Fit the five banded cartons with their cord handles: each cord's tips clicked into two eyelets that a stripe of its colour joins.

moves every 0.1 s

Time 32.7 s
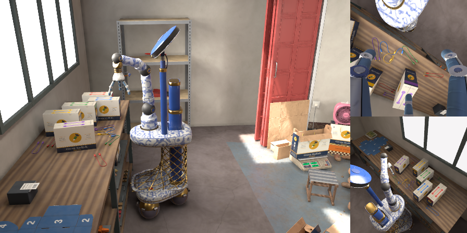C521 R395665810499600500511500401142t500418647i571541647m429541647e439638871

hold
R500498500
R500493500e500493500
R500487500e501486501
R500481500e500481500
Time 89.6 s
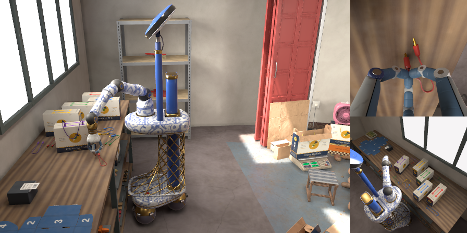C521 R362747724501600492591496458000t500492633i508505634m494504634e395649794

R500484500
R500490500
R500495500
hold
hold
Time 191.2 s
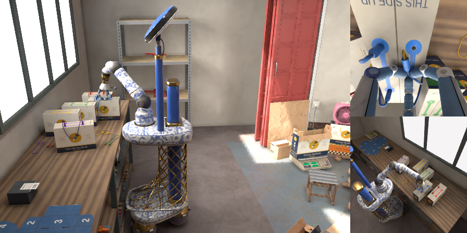C521 R342710906484599498460492409008t500488632i510506632m490506633e387625837

Rt500504500i496498500m505497499
R499501500t500504500i496498500m505497499
Rt500505500i495497500m505497499
Rt500500499m501499499
Rt500503498i496498497m504497496
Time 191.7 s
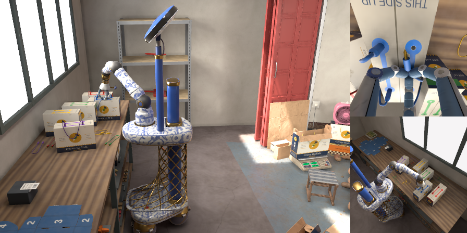C521 R342710906484599498460492409005t500489634i509505634m492505635e387625837

R499501500t500505496i493496495m508495494
R500498500t500508495i491495493m511494492
R500494500
R500491500t500507496
R500490500t500505498i494496496m507495495
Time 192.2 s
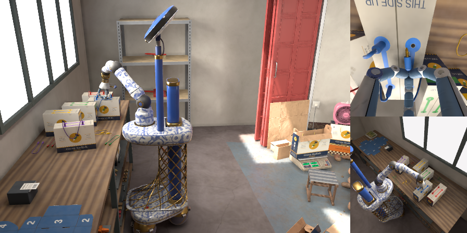C521 R342708906484599498460492409003t500491633i508505633m493505634e387624837

R500486500t500504498i496497497m505496496
R500482500
R500480500e501498497
R500480501t500504498
R499485500
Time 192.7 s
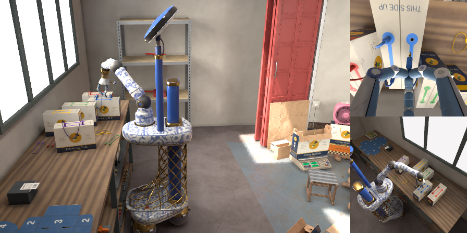C521 R342698906484599499460492409003t500490633i509505633m492505634e389623836

R501490500
hold
hold
hold
hold
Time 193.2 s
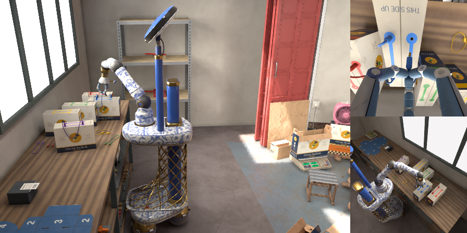C521 R342696906484599498460492409003t500490633i509505633m492505634e389622836

R501498500500502500500
R502497501500506500500
R503496501501510500500
R505495502501515500500
R508493503501520500500
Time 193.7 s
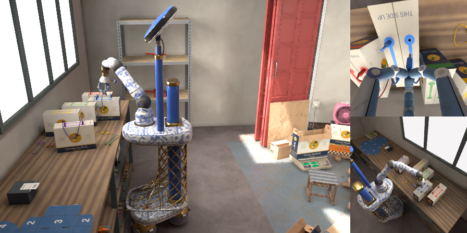C521 R344694907484599502443493418003t500490633i509505633m492505634e390621834

R509492503501524501500i495497496
R510493503501527501500t500505497i494497496m507495495
R510495504501529502500i493496495m507495494e500496486
R510497504502528503500m508495494e499497486
R510498503502526503500t500506496i492495494m509494493e500497487
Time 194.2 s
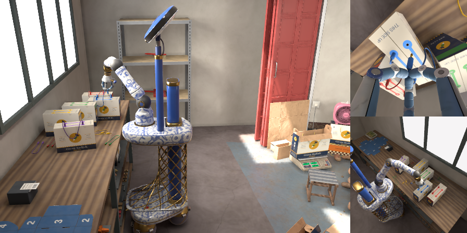C521 R349691909484598514410491457003t500490633i508505633m493505634e391618827

R508499502501522502500m509494492e500497491
R506501502501517502500t500507496e499498493
R504501502500511502500t500506496m508494493e499500495
R502500501500507501500t500504497i495497496m506496495
Rt500503498i496497497m505496496
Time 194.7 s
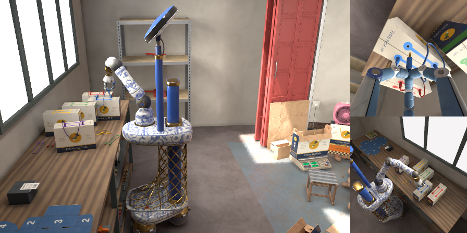C521 R352691910484597518403488480003t500490633i508505633m493505634e391617823

hold
R501500500t500504498
hold
hold
hold
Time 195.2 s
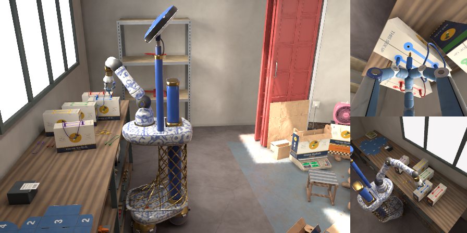C521 R352691910484597518403488480003t500490633i509505633m493505634e391617823

hold
R500504501
R501509501
R502514501
R502517502
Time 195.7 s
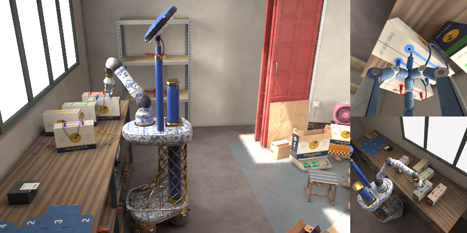C521 R353696911484597518403488480003t500490633i509505633m493505634e390618824

R501515502
R499510503
R498506502
R498504501
R500502499
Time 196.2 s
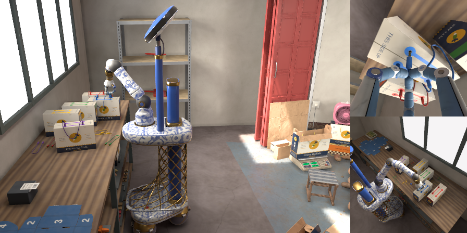C521 R352701912484597518403488480003t500490633i509505633m493505634e388620826

R502500497
R504500494
R504500493
R503500493
R503501495
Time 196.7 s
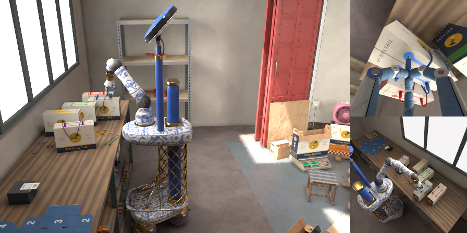C521 R354701908484597519403488480003t500490633i509505633m493505634e390618823

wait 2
R500500500
hold
Rt500505497i494497496m506495495
R500503500t500507496i492495494m509494493
R500506500t500507495i491494493m510493492
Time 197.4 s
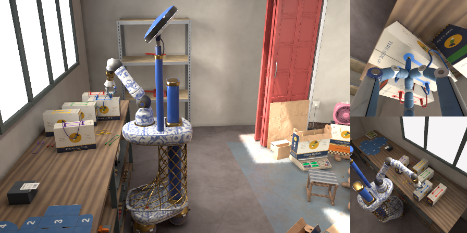C521 R354701908484597518403488480003t500491633i508505633m493505634e391617823

R500510500
R500513500t500508494i489493491m512492490
R500512500t500510494i487492490m513491489
R500509500t500510494i486492489m515491487
R500507500t500511494i485491488m516490486
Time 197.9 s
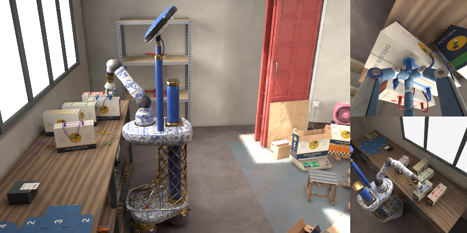C521 R354706908484597519403488480001t500492631i507505632m493505633e389618824

Rt500511492i484490486m518489484
Rt500512492i483489485m518489483
hold
Rt500511493m518489484
hold
Ri484489486
R500502500t500506495i489493490m512493489
R500501500t500496500i500499497m500499496
R500501500t500490502i507503501m492504500
R501501501t500489503i508504502m491505501
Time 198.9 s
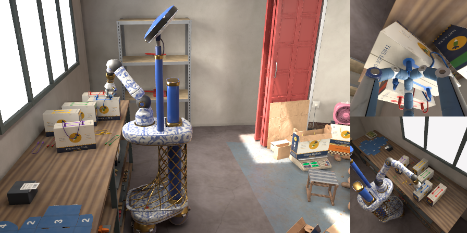C521 R354706908484597518403488480005t500490630i510506630m491504631e390618824

R501499501t500490503i508504502m491506502
R500496500t500496501i507503502m496503501
R500489499m499501500e501498496
R500484499t500501500i500500501e503496495
R501480495500498500500i498499500e507493493
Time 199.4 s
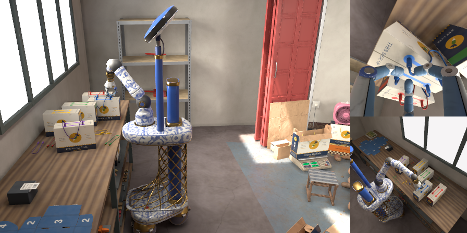C521 R354703908484597519403488480023t500481633i518510633m484510633e390617823

R502478489500496500500
R503483479500492499500
R504489469500487498500
R506492458499483497500
R507493449498479496500e535481479
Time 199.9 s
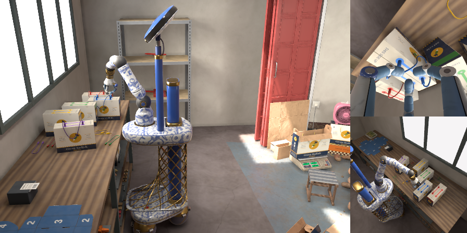C521 R356693894483597515408490461021t500482633i516509633m484509633e402609814

R507495444499475496500e541482482
R507497442499474496500
R507499442498473496500
R507500442498472497500
R507504444498473498500
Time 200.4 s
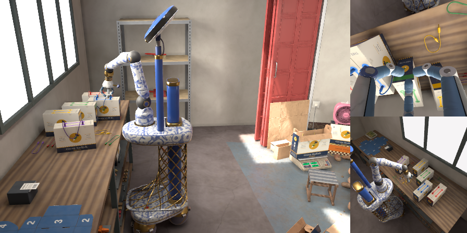C521 R359692862484599506437494422021t500482633i516509633m484509633e430601813

R506508448498475498500
R503516453498478499500
R500526460498482499500
R498538468498486500500
R496546474499490500500
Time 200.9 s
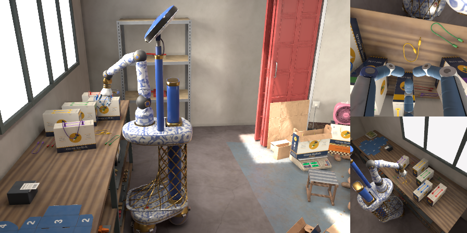C521 R360704838485599498471493405020t500482633i516509633m484509633e435600815

R495551478499492501500
R494554482499493501500
R494554484500494501500
R495552485500494501500
R497544487499495501500
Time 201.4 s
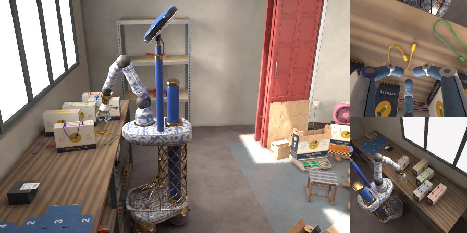C521 R357733828486599495485493401020t500482633i516509633m484509633e407607801

R497535490499496501500
R497524493
R498515496500499501500
R500507498
hold
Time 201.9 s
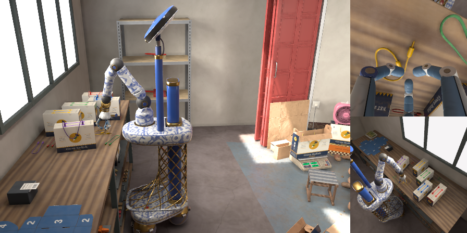C521 R356746824486599494489493401020t500482633i516509633m484509633e396612803

hold
hold
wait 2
R499504501500501499500
R498510501501502498500
R498518501502504496500
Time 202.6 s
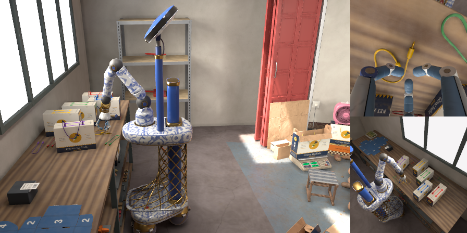C521 R356747824486599494488493401020t500482633i516509633m484509633e394614803

R499523501502505495500e476518491
R498521501501504496500e479517494
R499516501e485512499
R500510501e491507501
R500505501e496503502
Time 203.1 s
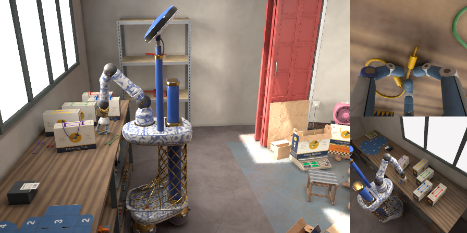C521 R356758825492600497482496402020t500482633i516509633m485510632e384621800

R500502500e499501502
Rm500499501e499501501
R501502500500500499500
hold
Rm500499502
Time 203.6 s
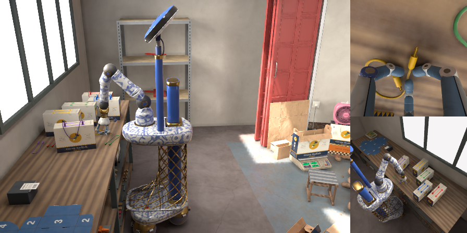C521 R356758825492600497481496402020t500482633i515509633m485510632e384622800

R500502500500500500500
R501501500t500503500i497499500m498500502
R502501499t500505500i495497500m498500501
R504501499
Rt500505500i495497500
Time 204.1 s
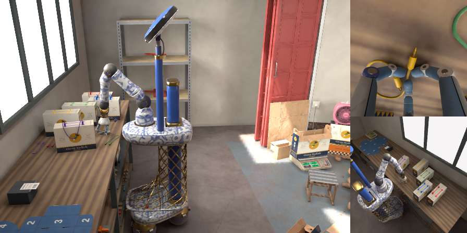C521 R356758825492600498481496402015t500486633i512507633m483509632e384621800

Rt500504500i495497500m500501501
Rt500504500i495497500m500501501
R501500500t500504500i495497500
Rt500505500i495497499
R500500500t500506500i496498499
